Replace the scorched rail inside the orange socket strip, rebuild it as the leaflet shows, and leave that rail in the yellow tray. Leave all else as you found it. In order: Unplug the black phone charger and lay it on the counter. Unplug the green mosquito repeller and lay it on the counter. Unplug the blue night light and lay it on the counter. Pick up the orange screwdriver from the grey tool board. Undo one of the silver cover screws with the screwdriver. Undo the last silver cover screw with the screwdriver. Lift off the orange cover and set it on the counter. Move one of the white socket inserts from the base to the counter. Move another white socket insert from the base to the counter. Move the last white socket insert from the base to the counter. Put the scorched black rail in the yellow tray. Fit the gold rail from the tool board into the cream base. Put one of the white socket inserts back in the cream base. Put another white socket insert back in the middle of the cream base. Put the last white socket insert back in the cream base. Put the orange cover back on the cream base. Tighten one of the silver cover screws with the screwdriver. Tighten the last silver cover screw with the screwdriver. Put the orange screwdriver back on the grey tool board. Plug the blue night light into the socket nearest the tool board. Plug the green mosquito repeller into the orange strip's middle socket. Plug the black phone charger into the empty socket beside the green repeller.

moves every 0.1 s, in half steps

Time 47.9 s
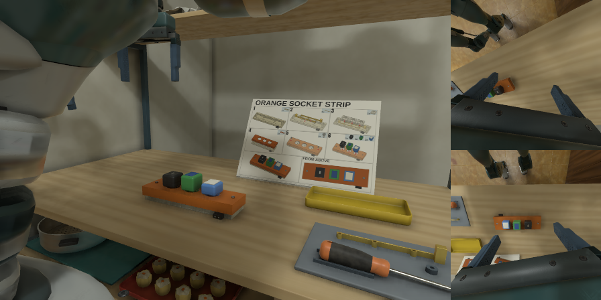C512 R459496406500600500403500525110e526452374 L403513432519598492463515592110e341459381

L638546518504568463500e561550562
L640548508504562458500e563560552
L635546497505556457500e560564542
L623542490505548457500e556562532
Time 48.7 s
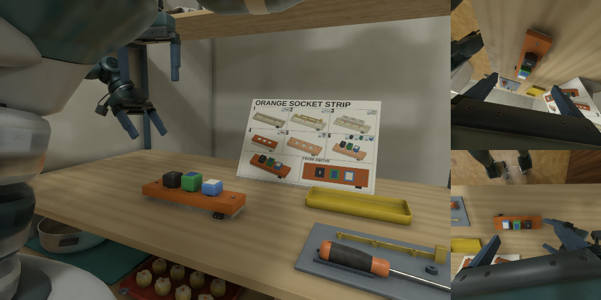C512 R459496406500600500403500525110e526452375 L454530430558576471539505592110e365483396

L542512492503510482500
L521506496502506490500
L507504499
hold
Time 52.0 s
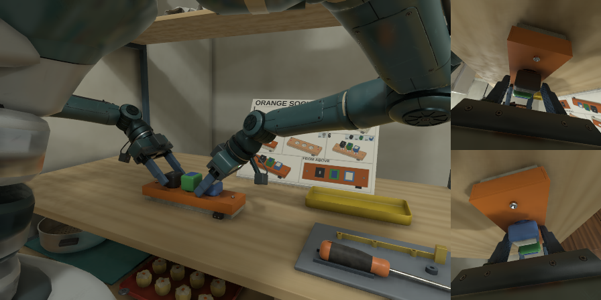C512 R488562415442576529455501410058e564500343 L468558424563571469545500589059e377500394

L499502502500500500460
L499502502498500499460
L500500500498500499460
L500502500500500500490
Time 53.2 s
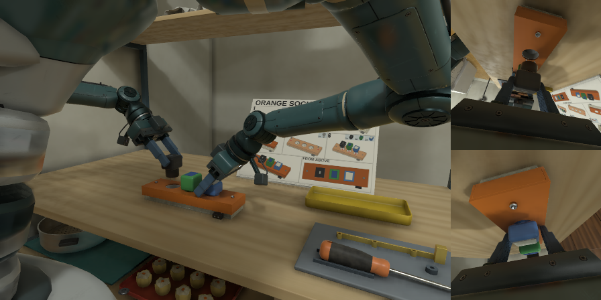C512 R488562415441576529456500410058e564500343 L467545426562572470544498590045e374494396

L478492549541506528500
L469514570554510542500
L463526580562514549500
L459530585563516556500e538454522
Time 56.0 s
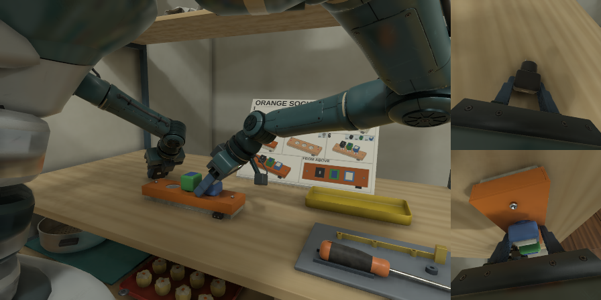C512 R488562416442576529456500410058e564500343 L444569471461571559583500555045e414491400

hold
hold
L502502501
hold
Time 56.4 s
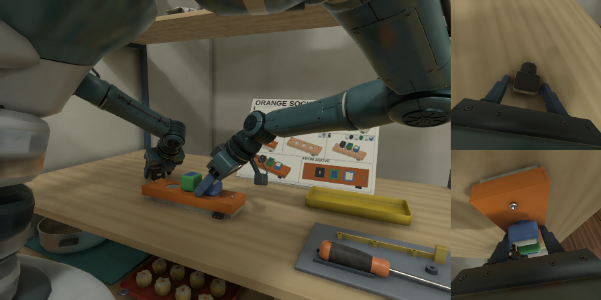C512 R488562416442576529456500410058e564500343 L444569471461571559583500555066e414491400

hold
L499490502
L499470502e488472513
Re498498504 L499450502
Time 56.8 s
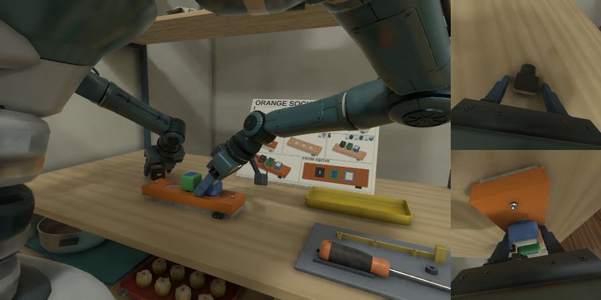C512 R488562416442576529456500410058e564500343 L444566471461571559583500555066e412489401

L502440501
L502436501
L502434501
L508442490495498491500
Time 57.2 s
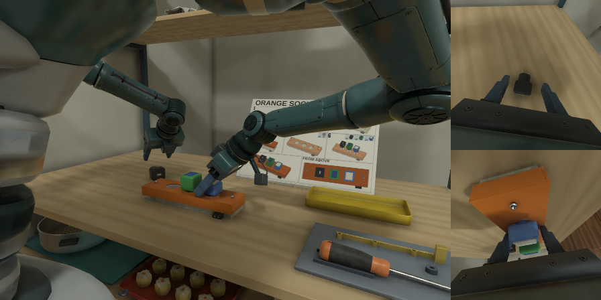C512 R488562416441576529456500410058e564499343 L445552470461571559583499555066e407480404

L523460471487496473500
L541482448476494453500
L556500428465490438500e436492502
L566508415457486430500e436508497
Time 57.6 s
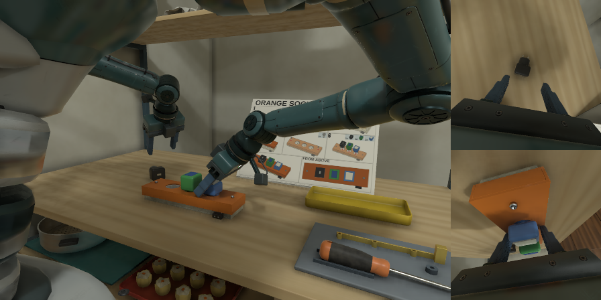C512 R488562416441576529456500410058e564499343 L452546460483588545578484560066e396475405

L569512407451484430500e438526492
L569510405446482432500e446536489
L569508405442482435500
L569506405438484440500
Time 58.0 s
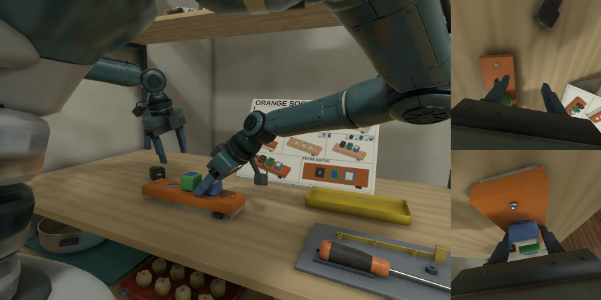C512 R488562416442576529456500410058e564499343 L467547439526596510559476577066e385482403

L567502405435486443500
L563500411435486447500
L553500424441490459500
L537500448458494472500
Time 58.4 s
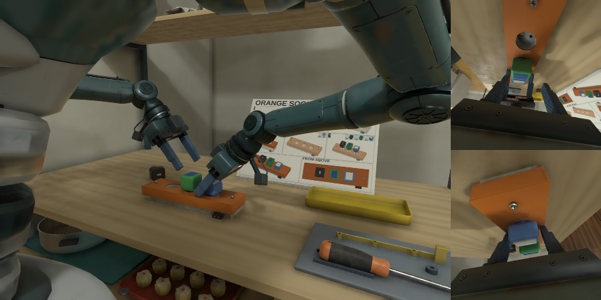C512 R488562416442576529456500410058e564499343 L479547421559576474545495589066e382495398

L518500477
hold
hold
hold
hold
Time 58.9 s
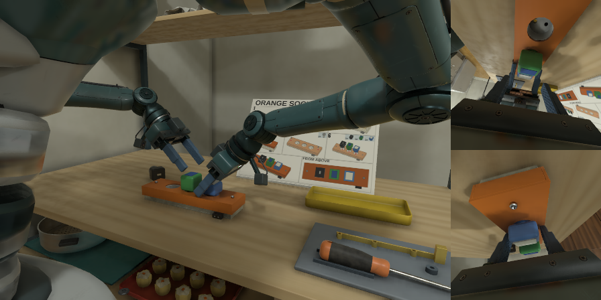C512 R488562416441576529456500410058e564499343 L481546418563571469544500590066e382497397

L499516502498500499500
L499530502
L499540502
L499540502
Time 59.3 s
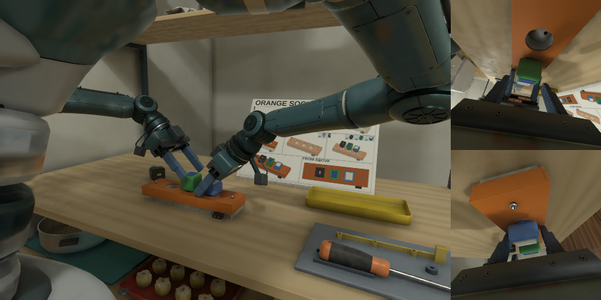C512 R488562416441576529456500410058e564499343 L481552418564570468544500590066e383500396

L499538502e508510497
L501536503500500500460
L501522503500500500460
L500508500500500500460
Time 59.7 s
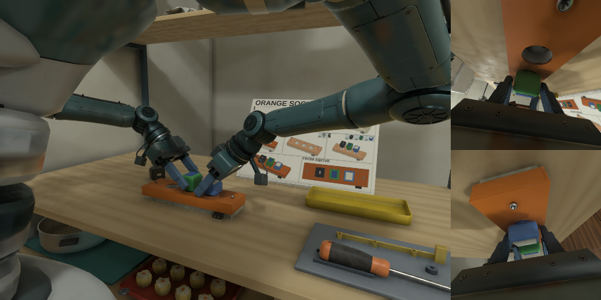C512 R488562416441576529456500410058e564499343 L481558418564570468545500590053e385502395

L499500502500500500460
L499502502500500500460
L499502502500500500490
L499500502499500502490
L499488502499500502490
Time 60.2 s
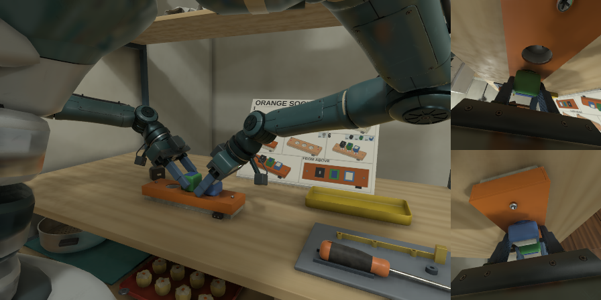C512 R488562416441576529456500410058e564499343 L481558418564570468545500590045e385502395

L499474502
L499456502
L501444503
L496446505
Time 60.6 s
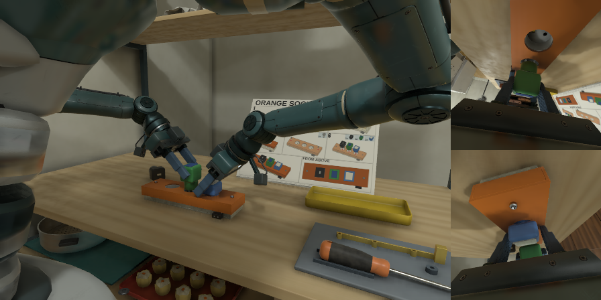C512 R487562416441576529456501410058e564499344 L481551418563571468544500590045e383499396

L485452511502500505500
L454476528515500532500e487442521
L423508546529500560500
L401528561538500576500
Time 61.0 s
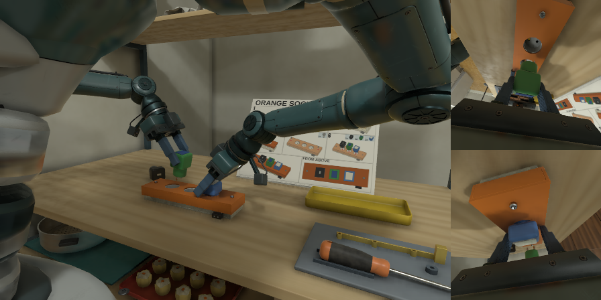C512 R487562416441575529456501410058e564499343 L472546423546586477544500590045e381489400

L388534566539500583500
L382532572540500586500e542446519
L382530570541500584500e548460515
L385526569541500584500e554476509
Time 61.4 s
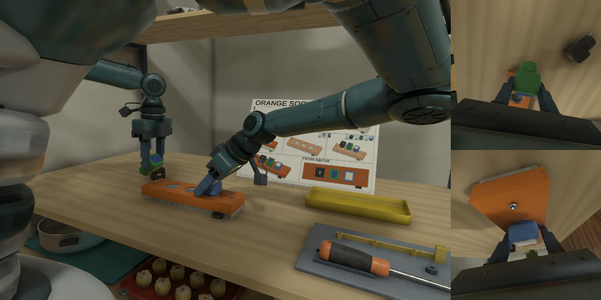C512 R487562416441575529456500410058e564499343 L447553438488599506544500590045e388478404

L387524568540500581500e562496506
L401526561537500574500
L422536548529500562500
L456550527517500537500
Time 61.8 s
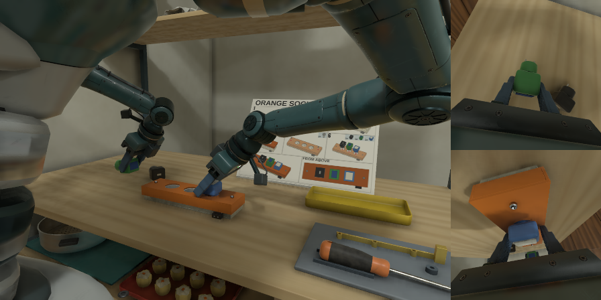C512 R487562416441575529456500410058e564499343 L427558450441576529544500590045e400480404

L485558509507502514500
L497550501
L500534500
L502518501
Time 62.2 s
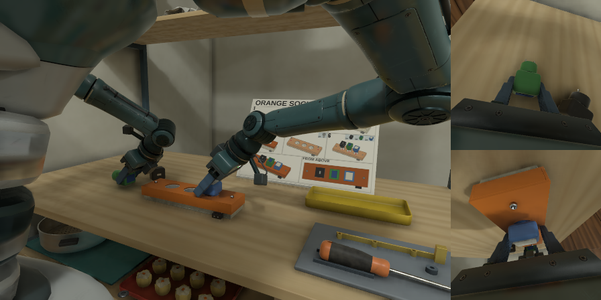C512 R487562416441575529456500410058e564499343 L425568451437571532544499590045e405487402

hold
hold
hold
hold
L500502500500500500521
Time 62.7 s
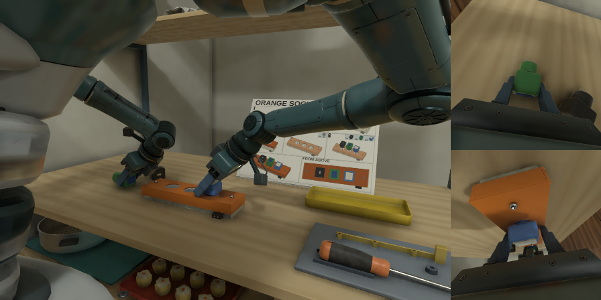C512 R487562416441575529456500410058e564499343 L425569451437571532545499590045e405488402

hold
hold
hold
R503516497 L501498503
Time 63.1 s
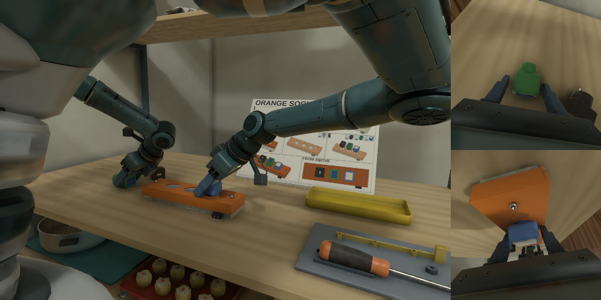C512 R487562416441575529456500410058e564499343 L425569451437571532545499590066e405488402

R503506497 L501480503
R506494496 L499460502
R517484490 L500444500
R529480486 L503434499e487454510
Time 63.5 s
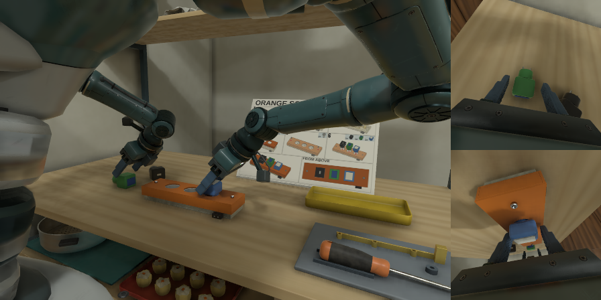C512 R490560414442577529455500410058e566498343 L425559451437571532545499589066e402483404

R548488479 L503432499
R555498473 L505436498499500497500
R543512479 L526450485491498485500
R522518488 L553466470482498469500
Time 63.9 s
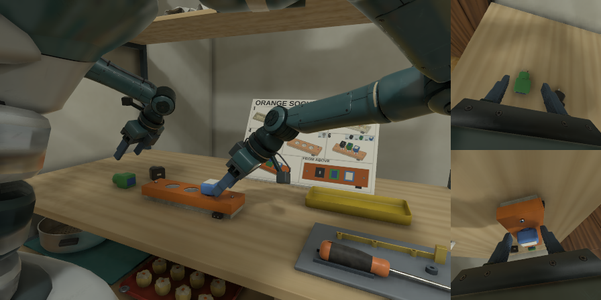C512 R499560410443577529455500411058e571496335 L429547449443577529544500590066e398474405

R509524495 L577488456476500453500
R503524499 L593504447473500444500
R500518500 L604510441471500440500e481512499
L606512442469500440500e484522498
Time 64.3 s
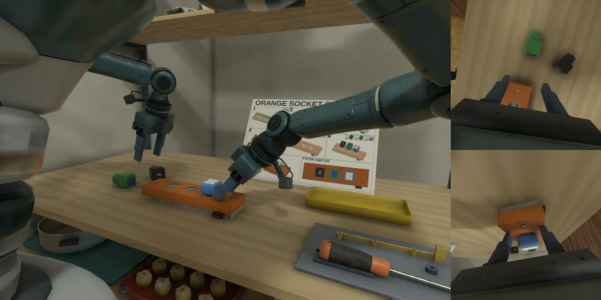C512 R500562409442576529455500410058e571497334 L449547437479597511544500590066e393474405

L605510444469500440500e483532495
L606508442469500438500e482540492
L609506441469500438500e485546489
L606504442471500438500e490554487
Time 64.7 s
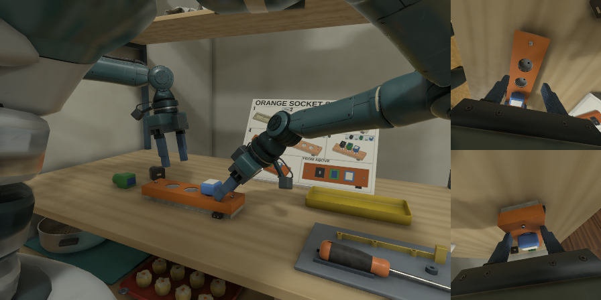C512 R500562409442576529455500410058e571497334 L471547424523597489544500590066e390482403

L606502442469500438500e496562483
L601500444471500440500
L592498451475500446500
L572498461479500457500
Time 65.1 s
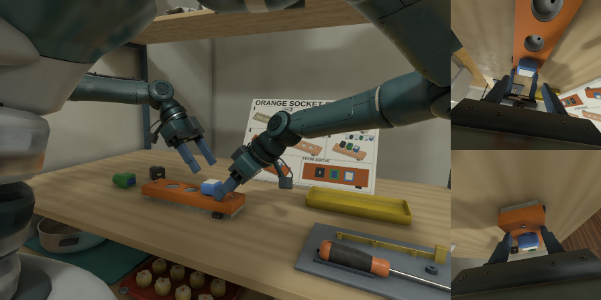C512 R500562409442576529455500410058e571497334 L491546413558576471545500590066e390495399

L541502480487498475500
hold
L502502501
hold
hold
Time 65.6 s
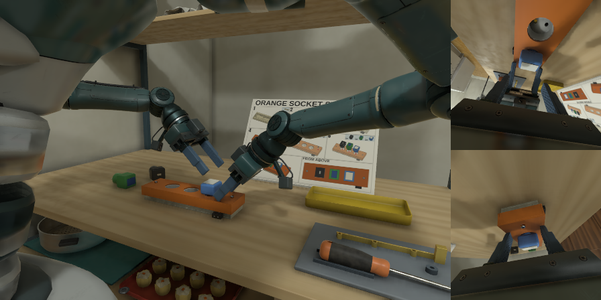C512 R500562409442576529455500410058e571497334 L494546411564570469544500590066e391499398

hold
L501516503
L499530502
L500540500
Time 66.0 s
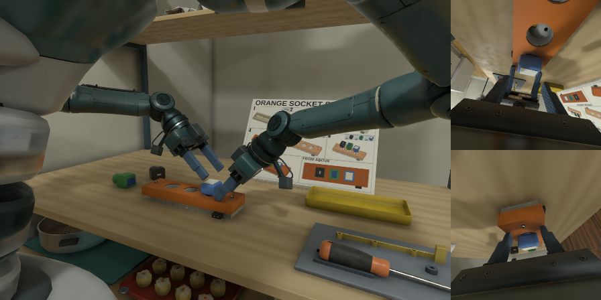C512 R500562409442576529455500410058e571497334 L494550411564570469544500590066e391501397

L499540502
L499538502
L499534502500500500460
L499522502500500500460
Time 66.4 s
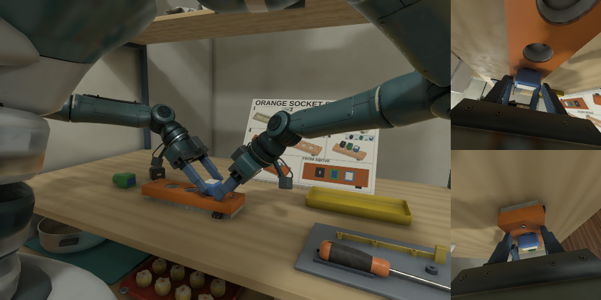C512 R500562409442576529455500410058e571497334 L494558411564570469544500590062e393505395

L499510502500500500460
L501502503500500500460
L501502503500500500460
L499502502500500500490
L499500502500500500490
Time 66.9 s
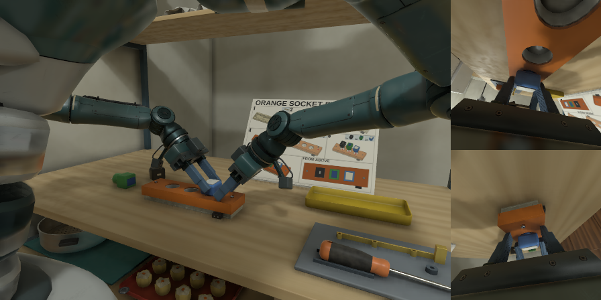C512 R500562409442576529455500410058e571497334 L494558411564570469544500590045e393505395

L499488502500500500490e497490507
L499474502e494484510
L502460501e493478512
R503514497 L502450501
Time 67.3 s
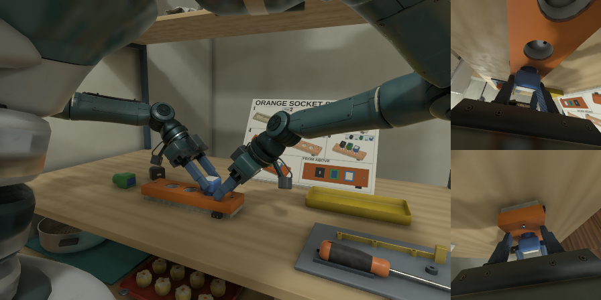C512 R499562410442576529456500410058e571497334 L494554412564571469544500590045e392502396

R503494499 L498452499
R501468498 L490452502501500503500
R500436500 L465466505520504515500
R500424500e514464502 L436490508542506528500
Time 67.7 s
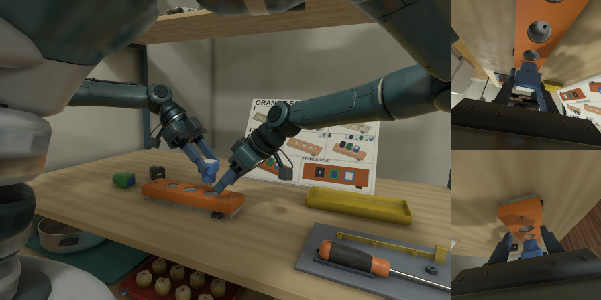C512 R500555409442577529455500411058e573494334 L491545412560575473545496589045e388496399

R497428501e514462503 L408514514557510541500
R497442501 L392526516562514549500
R500466500 L383530517561516557500
L381528516559516561500
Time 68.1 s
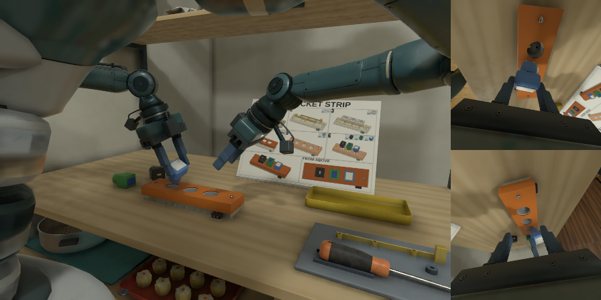C512 R499543410443577529455500411058e575488334 L469549415530595507558476578045e379485401

L380526518555516566500e501462509
L380524518552516569500e518474509
L379520515548516574500e528484510
L383520512541514573500e536496508
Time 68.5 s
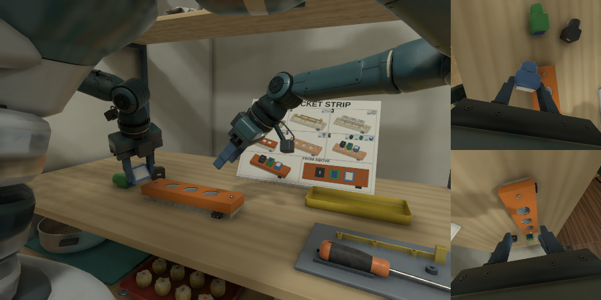C512 R499543409443577529455500411058e575488334 L444554418487590542577482561045e380479402

L406526509533510561500
L432538507524506547500
L462550504513502527500
L487556501
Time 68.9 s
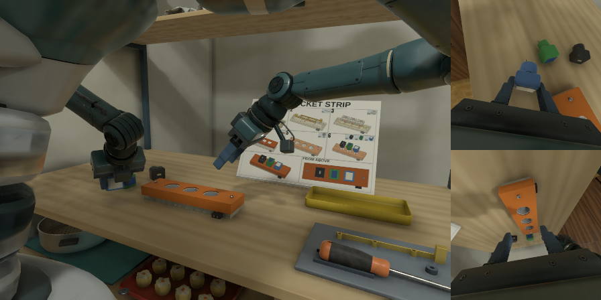C512 R499543410443577529455500411058e575488334 L429562420462571559583499555045e387483403

L498544499499500502500
L499528497
L501514498
hold
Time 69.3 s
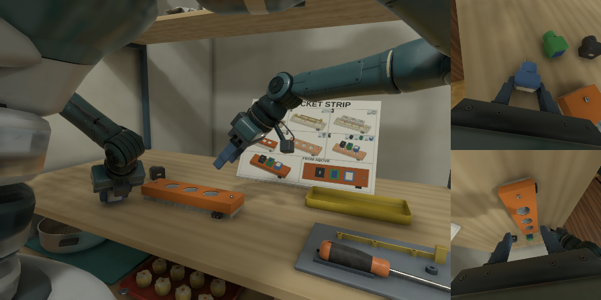C512 R499543409443577529455500411058e575488334 L428569420461571559583500555045e389487402

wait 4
L500498500
hold
L501498498
hold
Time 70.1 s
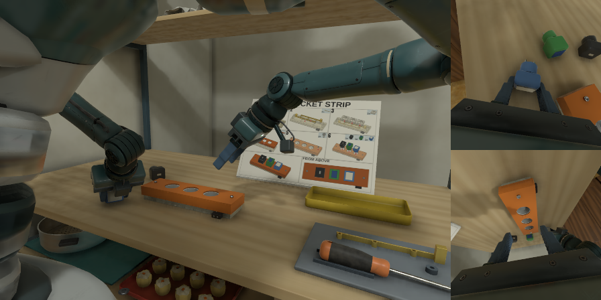C512 R499543409443577529455500411058e575488334 L428569420461571559583500555045e389487402

hold
L500500500500500500521
hold
hold
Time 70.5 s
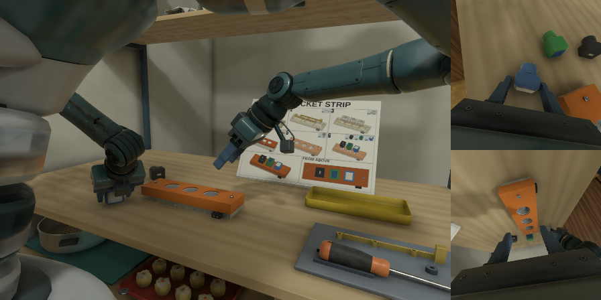C512 R499543409443577529455500411058e575488334 L428569420461571559583500555062e389487402

hold
R503500497 L500496500
R519504480498500495500 L500480500
R538510460494500489500 L500462500
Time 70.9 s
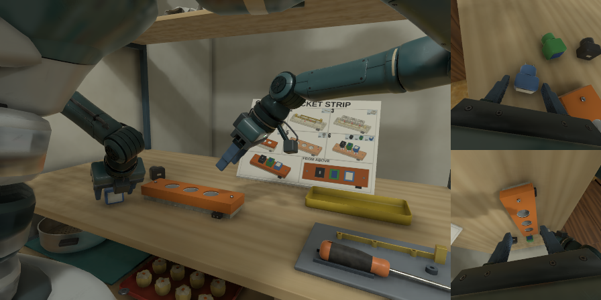C512 R502543407445579528455500411058e576488333 L428566420461571559583500555066e388486402

R557512441492500484500 L500448500
R569514431491500481500 L500442500
R574516426489500480500 L502440501e489462506
R574516425487500479500 L500440500e493458506
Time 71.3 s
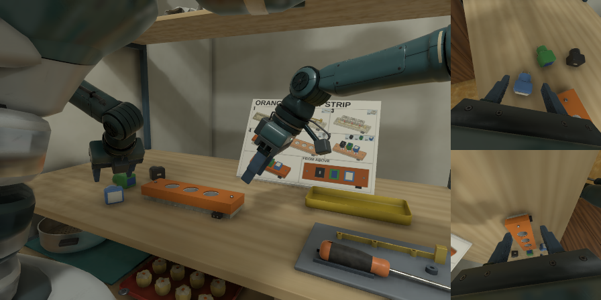C512 R517547392456587522455500411058e582483321 L429553420462571559583500555066e385479403

R574516425488500478500 L500438500e488462504
R574516425489500478500 L500438500e487468501
R574516426489500478500 L500446500e491470501
R574514426489502478500 L500454500
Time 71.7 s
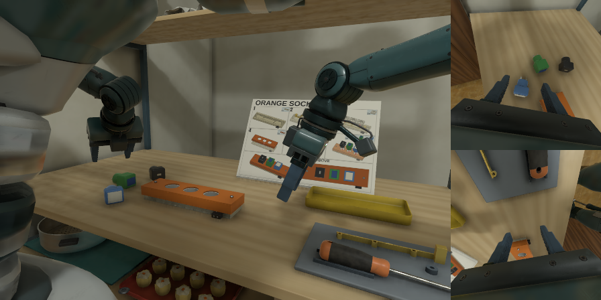C512 R533550376471594515455500411058e585478308 L429541420461571559583500555066e383472404

R574514425489502478500 L500472500
R575514423487500479500
R574514425487500479500
R574514426489500478500
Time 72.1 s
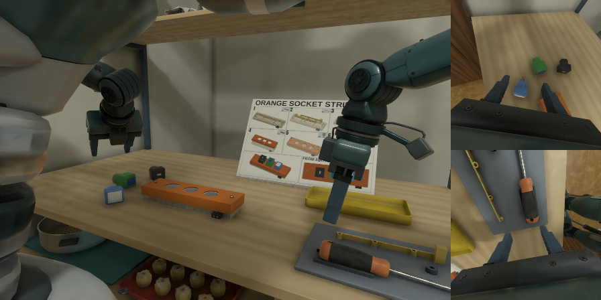C512 R549552360486599507454500411058e586472294 L428539420461571559583500555066e382470404

R563512437492502482500
R551510450493502486500
R531506472495500491500
R511502489
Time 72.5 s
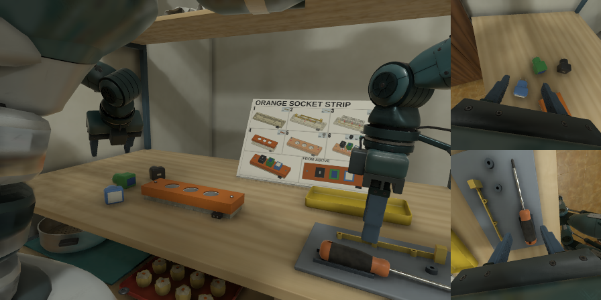C512 R558554351494600503453500411058e585468286 L428539420461571559583500555066e382470404

hold
hold
hold
R498514499
R496528498500502500500
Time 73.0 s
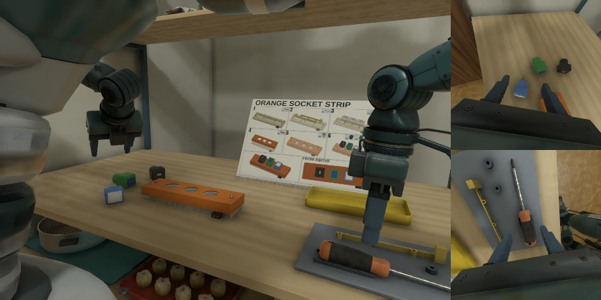C512 R557556350495600503453500412058e585469286 L428539420461571559583500555066e382470404

R496536498
R498536499
R498534499
R501534498
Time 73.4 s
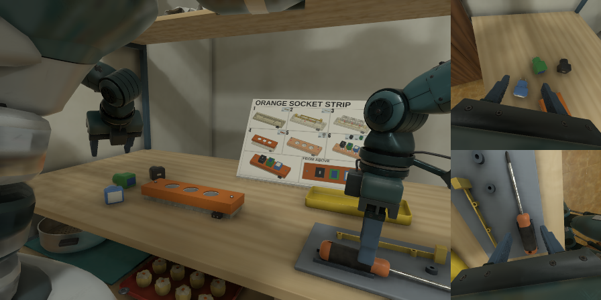C512 R557564350495600503453500412058e586471289 L428539420461571559583500555066e382470404

R500534500
R499528502500500500460
R500516500500500500460
R501506498500500500460
